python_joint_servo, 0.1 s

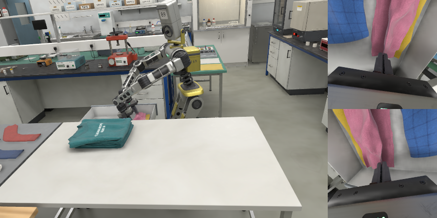R joints 69 4 -111 53 105 -74 -29, 406 -34 723, -40 2 -92, 88 -26 -39, 2. L joints 71 9 -115 43 -75 78 107, 460 150 722, -37 11 -92, -89 26 38, 2. Torso joints 422. Base. Camera 441 1783 1571, -13 -90 -42, -98 18 -8
right.servo_j([1.198, 0.076, -1.931, 0.918, 1.839, -1.296, -0.510])
right.gripper.move(0.002)
left.servo_j([1.236, 0.162, -2.013, 0.748, -1.309, 1.370, 1.859])
left.gripper.move(0.002)
torso.move(0.422)
base.move(0.000, 0.000, 0.000)

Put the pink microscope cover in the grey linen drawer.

right.servo_j([1.195, 0.074, -1.930, 0.908, 1.839, -1.297, -0.517])
right.gripper.move(0.001)
left.servo_j([1.233, 0.158, -2.013, 0.739, -1.309, 1.371, 1.856])
